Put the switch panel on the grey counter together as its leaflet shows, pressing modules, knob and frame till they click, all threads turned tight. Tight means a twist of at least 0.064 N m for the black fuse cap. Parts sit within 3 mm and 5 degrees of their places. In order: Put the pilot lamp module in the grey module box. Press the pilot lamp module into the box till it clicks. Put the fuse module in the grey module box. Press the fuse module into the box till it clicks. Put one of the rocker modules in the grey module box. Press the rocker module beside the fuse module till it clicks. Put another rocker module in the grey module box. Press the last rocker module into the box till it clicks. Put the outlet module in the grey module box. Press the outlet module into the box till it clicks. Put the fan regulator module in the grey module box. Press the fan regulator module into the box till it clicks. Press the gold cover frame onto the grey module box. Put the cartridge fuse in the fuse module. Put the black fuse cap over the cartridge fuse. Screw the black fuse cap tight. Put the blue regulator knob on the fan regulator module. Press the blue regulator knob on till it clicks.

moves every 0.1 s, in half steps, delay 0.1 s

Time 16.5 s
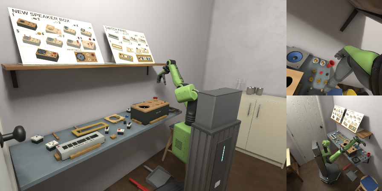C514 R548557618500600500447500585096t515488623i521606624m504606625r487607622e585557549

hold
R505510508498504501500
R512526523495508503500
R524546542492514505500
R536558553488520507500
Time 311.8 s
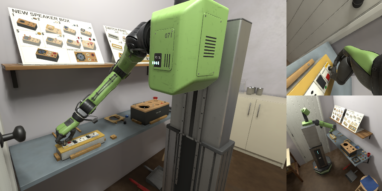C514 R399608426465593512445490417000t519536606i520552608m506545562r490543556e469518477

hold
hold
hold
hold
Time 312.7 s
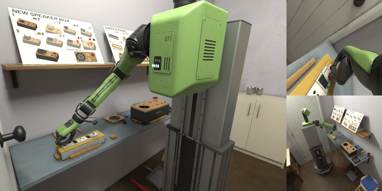C514 R399609426465593512445490417000t519535606i520553608m506545562r490543556e469518477

Rt501496500i500504500
Rt500496500i499508500m500499505r500498504
Rt499499500m500498507r500497506
Ri499504500m500498507r500497507
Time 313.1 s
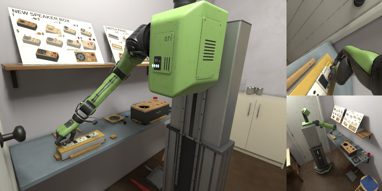C514 R399609426465593512445490417007t519530606i519560608m506544565r490542558e469518477

Rt499501500i499501500m500500506r500499505
Rm500500505r500500504
hold
hold
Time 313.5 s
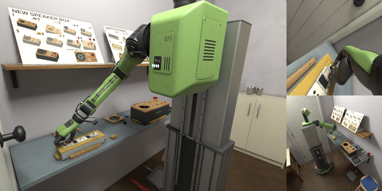C514 R399609426465593512445490417007t518531606i518562608m506543573r490540565e469518477

R500496500
R500484500e502486499
R502468499e504470499
R502454499e498454501
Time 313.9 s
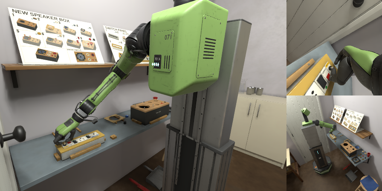C514 R399607426465593512445490417007t518531606i518562608m506543574r490540566e469517477

R503446501e489442502
R501446502e489442502
R500450500e496450501
R502458499e504460499
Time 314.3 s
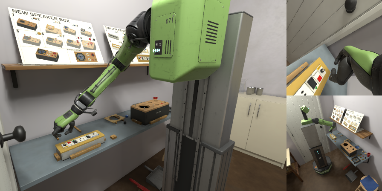C514 R399596426466593512445491417007t518531606i518562608m506543574r490540566e468505478

R503468501e513476498
hold
hold
hold
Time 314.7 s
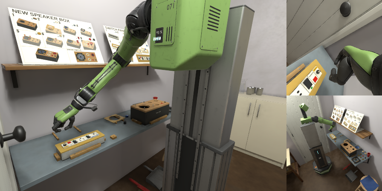C514 R399590426465593512445490417007t518531606i518562608m506543574r490540566e470500477

hold
hold
hold
Rt500497505i499505506m500500505
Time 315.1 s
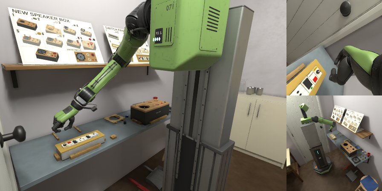C514 R399590426465593512445490417007t518531606i518562608m506543574r490540566e469500477

Rt500486514i499517515m499504521
Rt499473517i501531516m498526542
Rt500464511i503534508m498549544
Rt499472502i505520501m500556525
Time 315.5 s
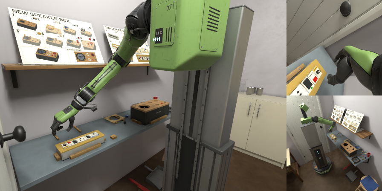C514 R399591426465593512445490417064t518503625i518596626m504568619r490540566e469500477

Rt498485498i506510498m502535506
Ri504504499m502517500
Rm501506500
Rt499499500 B500500499
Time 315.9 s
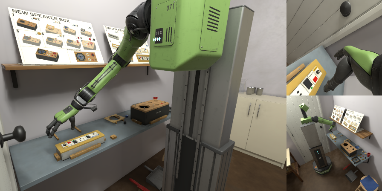C514 R399590426465593512445490417096t516488623i524606624m506606626r490540566e469500477

B500500493
B500500482
B500500467
B500500454
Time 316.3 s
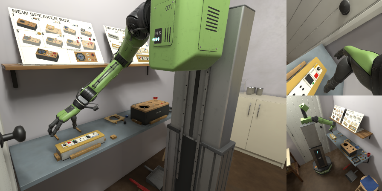C514 R401590433466593514441490420096t515488623i524606624m506606625r490540566e474500481

B500500443
R501500502 B500500436
B500500430
R501500501 B500500426
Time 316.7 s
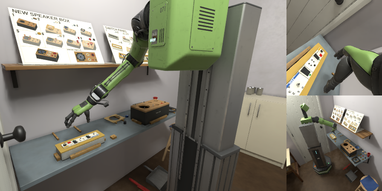C514 R411591455469593519429490430096t515488623i524606624m506606625r490540566e488499489

B500500426
B500500428
B500500433
B500500441
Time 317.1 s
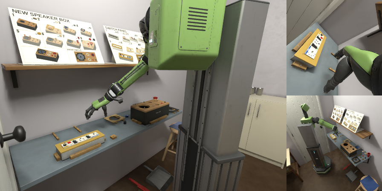C514 R430591481473593525416490447096t515488623i524606624m506606625r490540566e513499497

B500500451
R498498499 B500500464
R496498498 B500500477
hold
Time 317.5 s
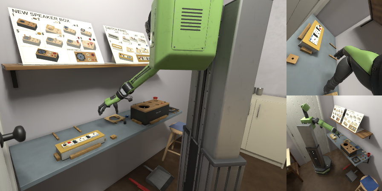C514 R445590495477593529409490460096t515488623i524606624m506606625r490540566e532499500

R497500497
R499500497
hold
hold
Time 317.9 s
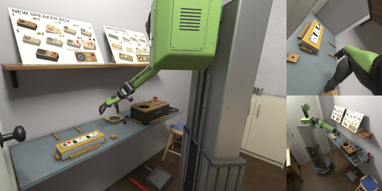C514 R445590495477593529409490460096t515488623i524606624m506606625r490540566e532500500

R507504505496506498500t500509501i500496501m500496500
R512508514493514497500t500517501i500488501m500488500
R518512520490522494500t500515501i500487501m500488500
R520514524488526493500t500513500i500489500m500488500
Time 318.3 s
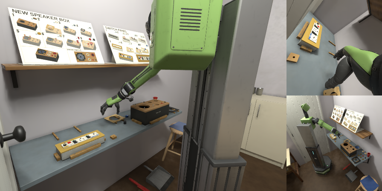C514 R447592497482595526405491469077t515503624i524594626m506596625r490540566e532499500

R522514526487528495500t500514500i500489500m500488500
R523512529487530495500t500514500i500489500m500488500
R523512529488530493500t500506500i500489500m500488500
R523512529489530495500t500503500i500491500m500493500
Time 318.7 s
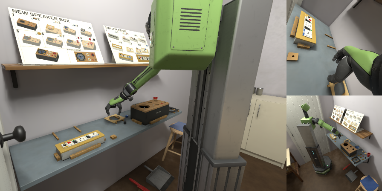C514 R452595502491598520401493489051t515517624i524582626m506583625r490540566e533499500

R523510529489530495500t500502500m500495500
R523510529489530495500t500501500i500499500m500499500
R523508529491530496500t500506499i500497499m500496499r500500498
R523508529490530498500t500501500i500498500m500499500r500500501
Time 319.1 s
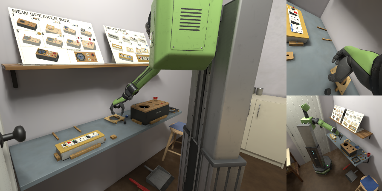C514 R458597509498599512401496515041t515520624i524575625m506576625r490540565e533497501

R522508531490532498500t500504499i500496499m500497499r500500499
R522508531492532499500t500498500i500501500m501500500r500500501
R523506529492532499500
R522504531493532501500
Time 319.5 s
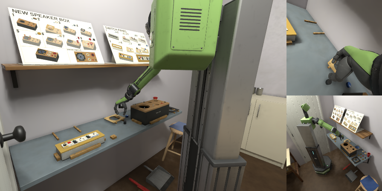C514 R463599516501600505408499538039t515520624i524574625m507574625r490540566e533496501

R522504531493532501500
R522504531495530502500
R518502525495524502500
R514500519497518501500
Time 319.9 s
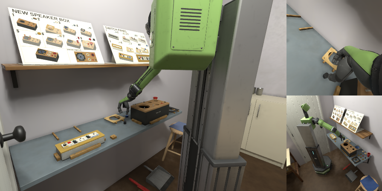C514 R467600522500600500418500557040t515519624i524574625m507575625r490540566e534495501

R507500509500510500500
R503500503500504500500
R500500500
hold
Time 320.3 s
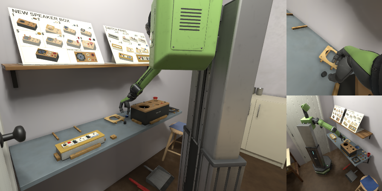C514 R468600523500600500421500561040t515519624i524574625m507575625r490540566e534495501

hold
R499502497
R500502496
R502502496
hold
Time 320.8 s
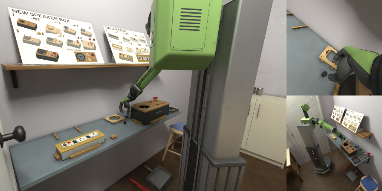C514 R468600523500600500421500561040t515519624i524574625m507575625r490540566e534496501

hold
hold
R498504499
R500516500e500516500
R500532500e499532502
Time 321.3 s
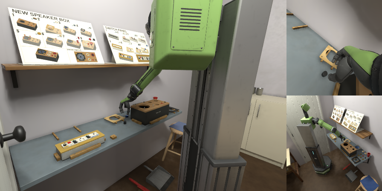C514 R468601523500600500421500561040t515519624i524574625m507575625r490540566e535497501

R498546499e501548498
R498554499e506560492
R500552500e505556493
R500546500e501548498
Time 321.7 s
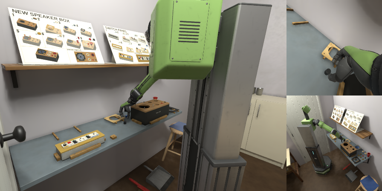C514 R468612523499600500421500561040t515519624i524574625m507575625r490540566e535509500

R498542499e499542502
R498532499e492528508
R499516502e492510508
hold
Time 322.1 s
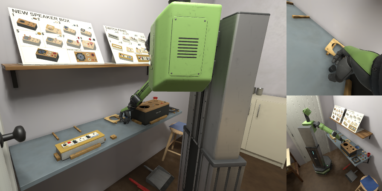C514 R468619523500600500421500561040t515519624i524574625m507575625r490540566e535515501

hold
hold
R501500498
Rt500502500i500498500m500498500
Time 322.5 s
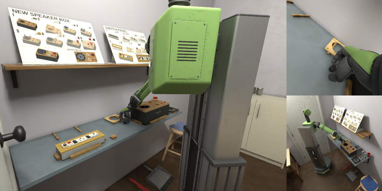C514 R468620523500600500421500561040t515519624i524574625m507575625r490540566e534515501

Rt500510500i500490500m500490500
Rt500511500i500489500m500488500
Rt500510500i500488500m500488500
Rt500501500i500499500m499499500
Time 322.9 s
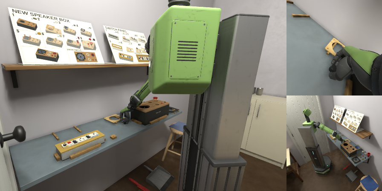C514 R468620523500600500421500561020t515529624i524564625m507564625r490540566e534515501

Rt500507498i499496499m499497499r500500498
Rt501515495i499493497m499494497r500500497
Rt502520494i498490497m500490496r500500497
Rt502517494r500500497
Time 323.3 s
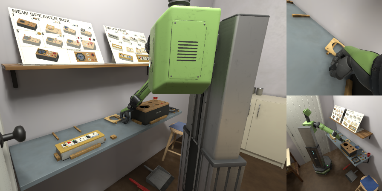C514 R468620523500600500421500561014t515532623i524562625m506562625r490540564e534515501

Rt501517494i498490497r500500497
Rr500500497
Rr500501497
Rr500501497
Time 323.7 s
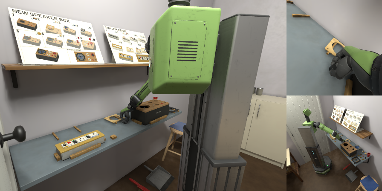C514 R468620523500600500421500561013t516533623i523562625m506561625r490540560e534515501

hold
R500492500e501494498
R500478500r500501499e501480498
R501462498e499462502
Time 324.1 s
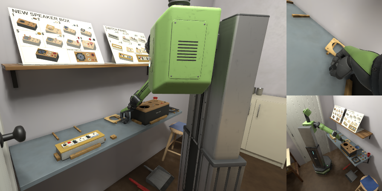C514 R468619523500600500421500561013t515533623i523562625m506561625r490541557e534514501

R501450498e495446507
R501444498m499491496r500501499e490438509
R500448500e494446504
R502454501e499454502
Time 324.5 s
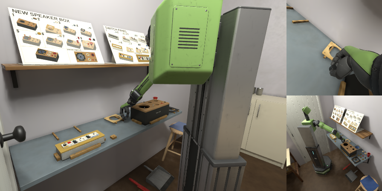C514 R468608523501600499421501561013t515533623i523562625m506561625r490543556e533501502

R503462499e507466494
R501476498e510484491
hold
hold
